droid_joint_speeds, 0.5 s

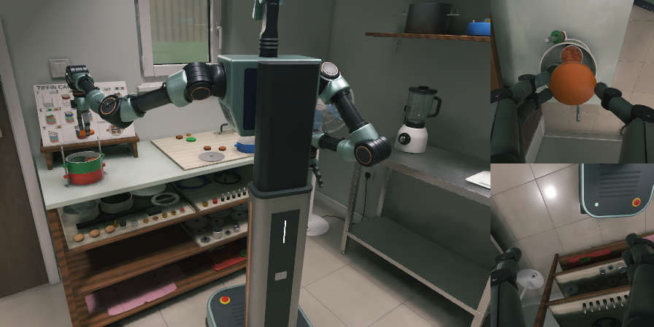R joints -50 17 139 11 -87 -77, 161 -267 794, 0 0 -100, 0 100 0, 126, tips 0 -75 146, 12 74 147, -12 74 147. L joints 40 55 63 43 -110 -9, 485 644 1033, 3 1 -100, -97 -25 -3, 52, tips 0 36 145, 12 -34 146, -12 -32 146. Torso joints 742. Base. Camera -1043 466 1465, 87 -31 -38, -33 -94 3

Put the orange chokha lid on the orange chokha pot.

[0.00, 0.01, 0.00, 0.00, 0.01, 0.00, 0.00, 0.000, 0.000, 0.000, 0.000, 0.000, 0.000, 0.000, 0.000, 0.000, -0.19, -0.14, -0.18, -0.06, 0.34, -0.01, 0.71, 0.000, 0.000, 0.000, 0.000, 0.000, 0.000, 0.000, 0.000, 0.000, 0.000, 0.000, 0.000, 0.000]
